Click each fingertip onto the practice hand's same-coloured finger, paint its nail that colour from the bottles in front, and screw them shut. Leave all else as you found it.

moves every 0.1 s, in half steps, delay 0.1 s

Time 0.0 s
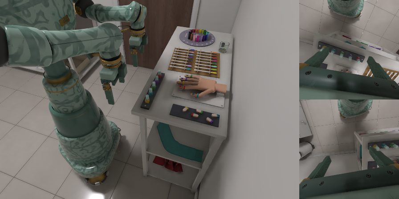C547 R464626372499600500520500598110e422545319 L482633439500600499520501598110e419585475

hold
B501500497
B502500488
R500500500 L500500500 B504500476
B506500463
B508499452
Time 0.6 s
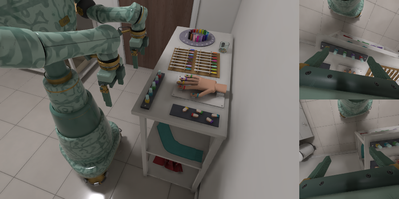C547 R462626367499600500526500596110e417545316 L484633432500600499526501597110e423585472

B510499442
B511499434
B512499427
B513499422
B513499419
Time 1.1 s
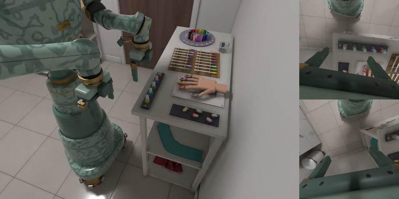C547 R450626347499600500549500587110e394545308 L487633405500600499549501587110e438585458

B513499419
B513499421
B513499424
B512499429
B511499437
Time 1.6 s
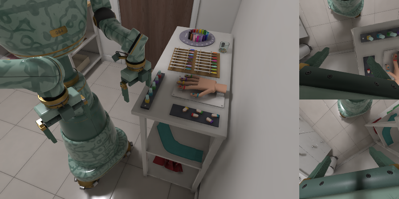C547 R430626328499600501571500570110e366545307 L482633373499600500571501570110e450585438

B509499446
B507500456
B505500468
B503500480
hold
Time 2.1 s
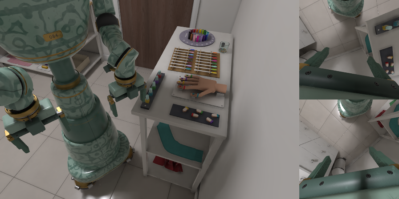C547 R418626321499600501581500559110e351545309 L476633358499600500581501559110e453585427

hold
hold
hold
hold
R500496500 L503498501500498500460
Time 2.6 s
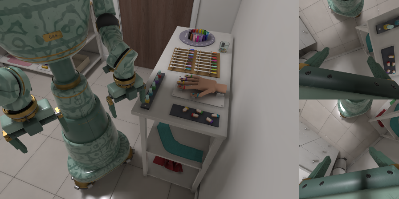C547 R418626321499600501581500559110e351545309 L476633358499600500581501559110e454585427

R500476500 L519490511500486500460
R498452501 L538478521502470499460
R499440503 L559466533502454499460
R499440503 L574458541500440500467e495498494
R500440500 L583454546499434498500e511498495
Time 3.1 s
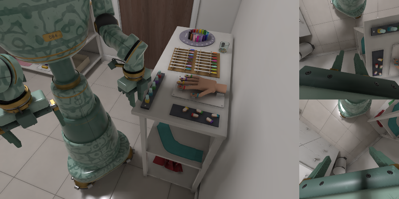C547 R418615321500600501581500559110e350539306 L487627364499600500559501581025e452585426

R500440500 L587452548501432497500e515494486
R501440502 L589452547502432499500e511488472
R500440500 L585450545500432500500e511482459
R500440500 L585452545500434500500
R498440501 L586452546502434499500
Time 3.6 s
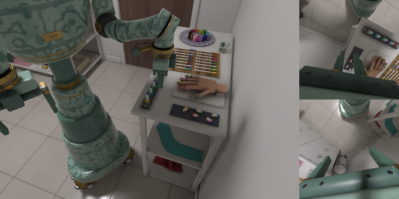C547 R418599321500600501581500559110e349530304 L510615376499600499502501600025e456582419

R501440502 L586452546502432499500
R501440502 L586450546502432499500
R500440500 L585450545501434497500
R498440501 L582452544501436497500
R498442501 L570460537501446497500
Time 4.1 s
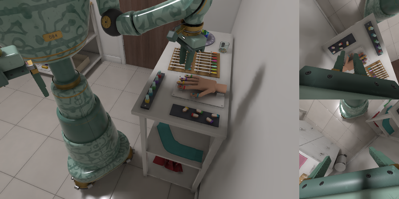C547 R418584321499600501581500559110e348522302 L532603388500600499445500583025e467573407

R501446502 L552470528502460499500
R501464502 L528482515502478499500
hold
L500498500
R498500501
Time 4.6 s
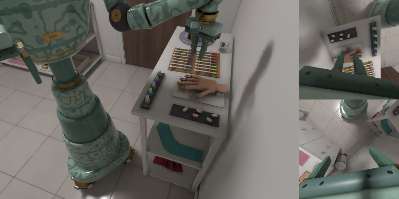C547 R418576321499600501581500559110e348517302 L539599392500600500430500571025e472569405

hold
R500504500 L500504500
R500512500e500510500 L500512500e496506488
R498522501e501516497 L500522500e493512477
R498530501e501522497 L500530500e492520475
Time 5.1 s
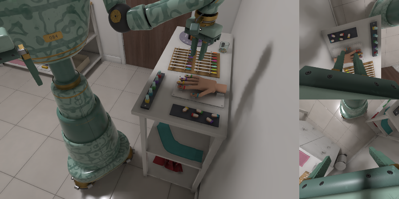C547 R418579321499600501581500559110e348519301 L539602392500600500430500571025e472570403

R500536500e501526497 L500536500e493526477
R501546502e503534496 L500546500e492532479
R501554502e503540496 L498554501e491536482
R500554500e503540496 L500554500e493538486
R500550500e501540497 L500550500e496538487
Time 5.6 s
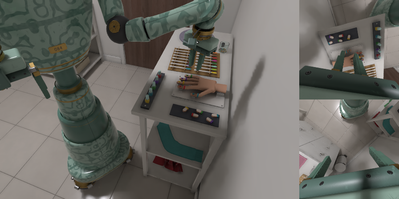C547 R418591321499600501581500559110e349528301 L539614392500600500430500571025e470579398

R500544500e500540496 L500544500e496536487
R500540500e500538496 L498538501e497534486
R498540501e500538496 L499540503e497536486
R498542501e502540495 L498544501e497538486
R498546501e502542495 L500546500e498538487
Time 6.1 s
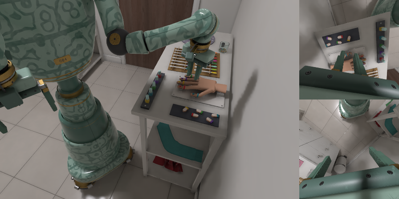C547 R418603321499600501581500559110e349539300 L539626392500600500430500571025e469588395

R500544500e502540495 L500542500e500536487
R500540500e502538495 L500538500e500536487
R501542502e504540494 L500542500e500538487
R501542502e504540494 L498542501e500538487
R500544500e504542494 L498544501e499538485
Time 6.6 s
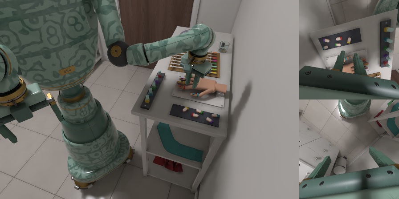C547 R418615321499600501581500559110e350549298 L539637392500600500430500571025e469598391

R500540500e501540493 L500542500e501536484
R498542501e501542493 L501542502e502538486
R498542501e503542492 L500542500e502538486
R500544500e503542492 L498544501e499538485
R500542500e503540492 L498542501e501536484
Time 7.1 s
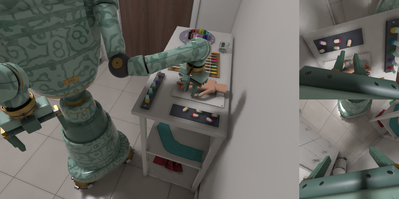C547 R418626321499600501581500559110e351560296 L539649392500600500430500571025e468608387

R500542500e503542492 L500542500e501536484
R498542501e503542492 L499542503e501536484
R499540503e504540491 L500540500e503536483
R499542503e504540491 L500542500e502534481
R500542500e504540491 L498542501e502534481
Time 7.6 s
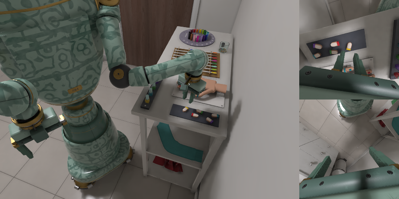C547 R418637321499600501581500559110e352571294 L539660392500600500430500571025e468618383

R500540500e504540489 L498540501e501532479
R498534501e504536489 L500534500e504528478
R498526501e504532489 L500526500e505522475
R501518502e504520494 L500516500e504510480
Re503506496 Le503498487
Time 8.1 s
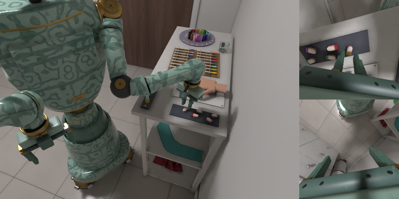C547 R418645321499600501581500559110e353579291 L539668392500600500430500571025e469624377

R499500503
hold
hold
hold
L499480503
L499458503
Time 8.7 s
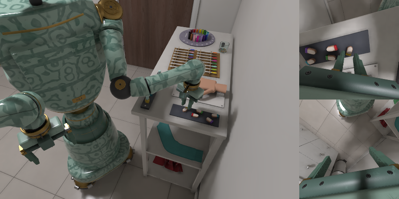C547 R418645321499600501581500559110e353579291 L539668391500600500430500571025e469623376

L500432500e513468485
L500420500e516462483
L501426502e516462483
L499446503e513468487
L499470503e508482494
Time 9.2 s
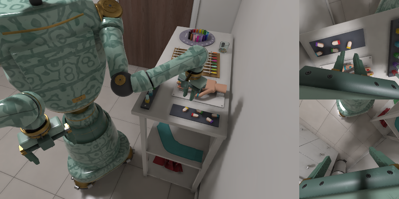C547 R418645321499600501581500559110e353579291 L539651392500600500430500571025e472614372

hold
hold
hold
L500500500
L504496503499498498500
L509490509502498495500
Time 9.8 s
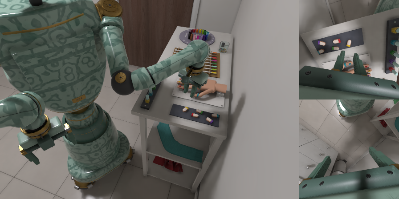C547 R418645321499600501581500559110e353579291 L539648392500600500430500571025e473613372

L516482514504496491500e508510507
L523476520507496487500e511518513
L529468526510496484500e514520515
L532460529510496479500e515522517
L535452529512496476500e517528521
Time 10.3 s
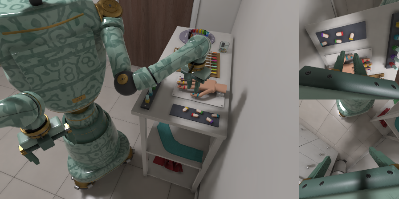C547 R418645321499600501581500559110e353579291 L545642397511599506428504569025e476617375

L535444529515496472500e519532524
L535438525518496469500e519536529
L530432521518498464500e520538535
L527426513520502463500e520542539
L521424505523506462500e520544544
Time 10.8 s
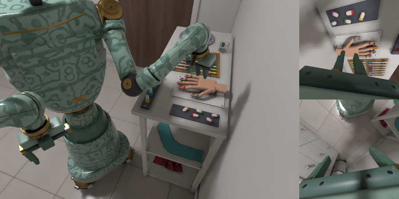C547 R418645321499600501581500559110e353579291 L554626403537591521428514568025e481626382

L513426494525510461500e518546549
L501432479527514460500e516548555
L490438467527518460500e517548561
L481448454529524459500e517546565
L475458437529532459500e520542571
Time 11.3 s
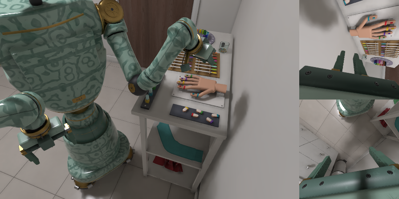C547 R418645321499600501581500559110e353579291 L554608398569565533443520580025e485637397

L469466417525542461500e529534575
L467474398519552462500e546520582
L464484384513564464500e567502589
L462498376509574473500e584480592
L463518382507576487500e595456587
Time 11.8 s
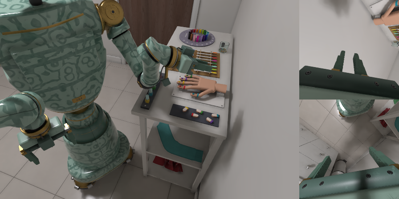C547 R418645321499600501581500559110e353579291 L546601373595531504491516598025e499640418

L464542397507570505500e597436581
L467568420510560524500e592418572
L475590450513544540500e582408566
L488606486515522553500e571404561
L501608520513502561500e557406556
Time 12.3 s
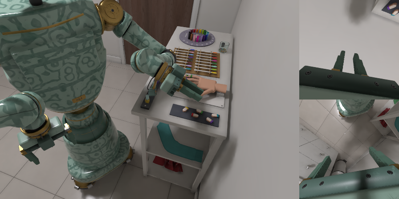C547 R418645321499600501581500559110e353579291 L537618352580547461538511592025e521621435

L510600546511482566500e547408553
L515588566511466566500e536414549
L516572581507454563500e524422548
L513558588505446558500e516432550
L507542586503442555500e510440546
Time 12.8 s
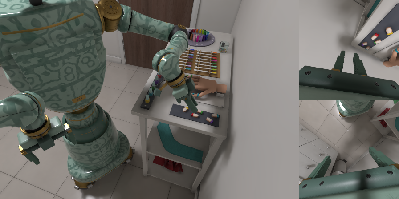C547 R418645321499600501581500559110e353579291 L540642367549586483505517598025e529600449

L502530580502440548500e505450545
L497520571500442545500e500458540
L495512561499446538500e498466537
L493506548498450532500e496474533
L495502538497458526500e496480527
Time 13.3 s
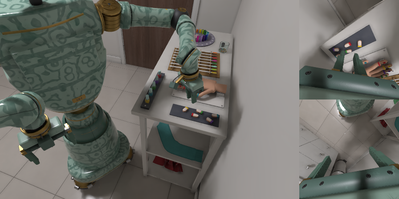C547 R418645321499600501581500559110e353579291 L540648386515599500450508586025e529590459

L495498530497466521500e496484522
L495498521499476516500e496490515
L496498511500484509500
L498500505
hold
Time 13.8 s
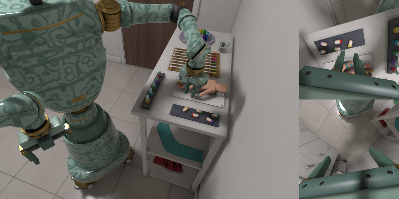C547 R418645321499600501581500559110e353579291 L539648391500600500430500571025e528587463

L500500500500500500500
L500498500
hold
L498512501
L498534501
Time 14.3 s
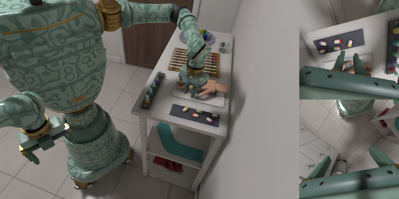C547 R418645321499600501581500559110e353579291 L539648391500600500430500571025e528588463

L498558501
R500500500 L501576502
L501576502498502501500
L498562501
L498536501
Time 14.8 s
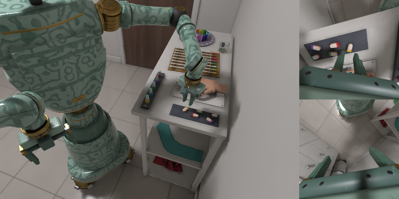C547 R418645321499600501581500559110e353579291 L539665392499600500430500572025e528593461

hold
hold
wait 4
L500498500
hold
hold
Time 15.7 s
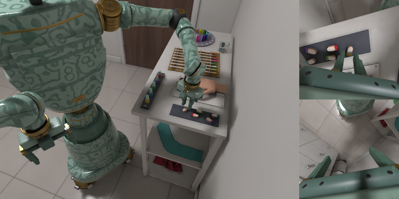C547 R418645321499600501581500559110e353579291 L539668392500600500430500572025e528594461

L496512500
L493526499
L494532501
L496528500
L498516501
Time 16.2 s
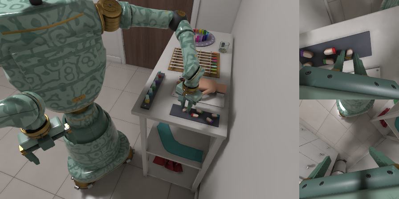C547 R418645321499600501581500559110e353579291 L538674391500600500430500572025e528596460

L500504500500500500483
hold
hold
hold
L498496501
L498478501
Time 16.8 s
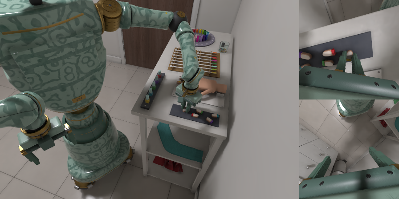C547 R418645321499600501581500559110e353579291 L538674391499600500430500572016e528596459

L500454504499504498500
L500434522500516500500
L498432546502532499500
L499454574502552499500
L499482597501568502500
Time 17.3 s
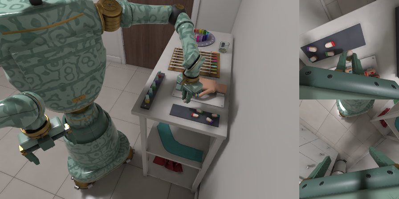C547 R418645321499600501581500559110e353579291 L538661400501600500448501585016e526589470

L497496606501574502500
L498498608501576502500
L497500606503576501500
L497500602503572501500e448462571
L497500584500560500500
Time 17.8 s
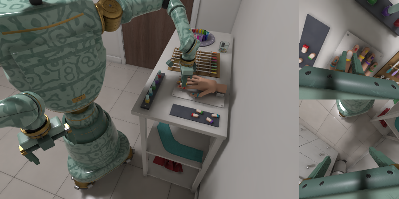C547 R418646321499600501581500559110e353579291 L538660427500600500512500599016e514578490

L498498564500546500500
L500498536503526501500
hold
hold
hold
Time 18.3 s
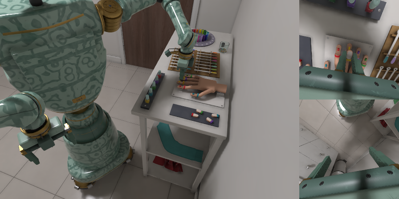C547 R418645321499600501581500559110e353579291 L538660436500600500533500595016e509575495

L492514502
L486526503499498498500
L487528502
L494522501
L498518501
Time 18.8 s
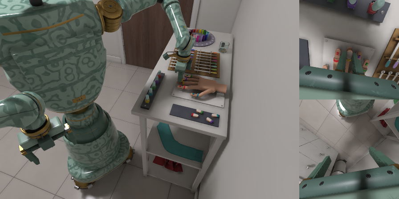C547 R418645321499600501581500559110e353579291 L536666436500600500532500595016e510575494

L500516500
L500518500
L498520501
L498526501
L500530500
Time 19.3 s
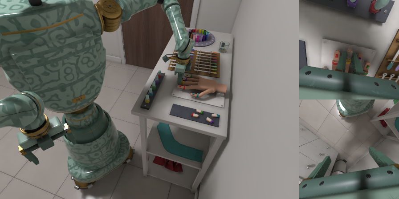C547 R417645321499600501581500559110e353579291 L536668436501600500531500595016e511576493

hold
L504502500
hold
hold
hold
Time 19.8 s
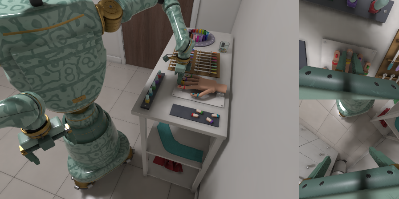C547 R418645321499600501581500559110e353579291 L536668436500600500532500595016e511576493

hold
hold
L500500500
hold
hold
L498496501
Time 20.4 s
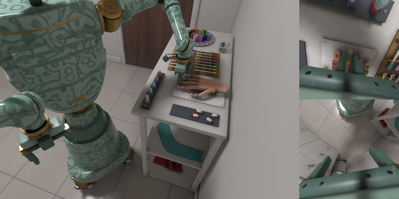C547 R418645321499600501581500559110e353579291 L536668436500600500532500595016e511576493

L500494500
hold
hold
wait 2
L498494501500500500510
L498494501500500500509
